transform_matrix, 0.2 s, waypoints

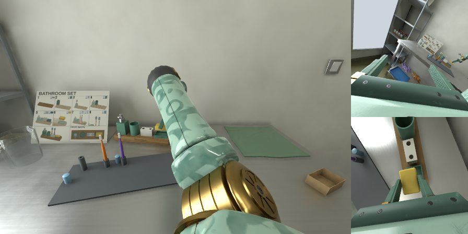R 370 -736 112, 40 6 -91, 12 -99 -1, 43. L 364 381 193, 74 -66 -12, -62 -74 26, 110. Base. Head -75 23. Camera 118 -90 444, 24 -89 -38, -96 -26 0
right matrix: 0.909 0.120 0.400 0.370 0.105 -0.993 0.058 -0.736 0.404 -0.011 -0.915 0.112; gripper: 0.043
left matrix: 0.261 -0.619 0.741 0.364 0.124 -0.740 -0.662 0.381 0.957 0.265 -0.117 0.193; gripper: 0.110
base: 0.000 0.000 0.000
head: -1.303 0.395

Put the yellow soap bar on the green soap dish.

right matrix: 0.904 0.107 0.413 0.377 0.100 -0.994 0.040 -0.751 0.415 0.005 -0.910 0.095; gripper: 0.033
left matrix: 0.261 -0.618 0.741 0.364 0.124 -0.740 -0.661 0.381 0.957 0.265 -0.116 0.193
